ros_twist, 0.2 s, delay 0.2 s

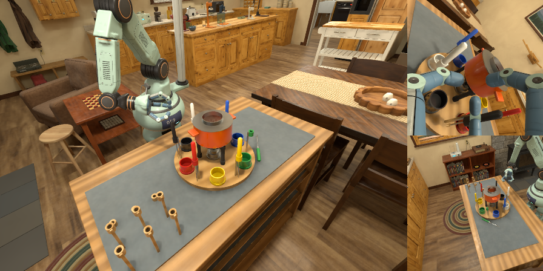R 310 -124 240, 61 76 -22, 78 -51 36, 36, tips 0 -26 133, 22 13 133, -23 13 132. Base. Camera 973 -476 639, -62 49 -61, 65 75 -6

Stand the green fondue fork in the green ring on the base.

twist: {linear: {x: 0.043, y: 0.083, z: 0.055}, angular: {x: -0.41, y: -0.23, z: 0.53}}
gripper: {position: 0.036}
thumb: {thumb_x: 0.000, thumb_y: 0.000, thumb_z: 0.000}
index: {index_x: 0.000, index_y: 0.000, index_z: 0.000}
middle: {middle_x: 0.000, middle_y: 0.000, middle_z: 0.000}
cmd_vel: {linear: {x: 0.000, y: 0.000}, angular: {z: 0.00}}
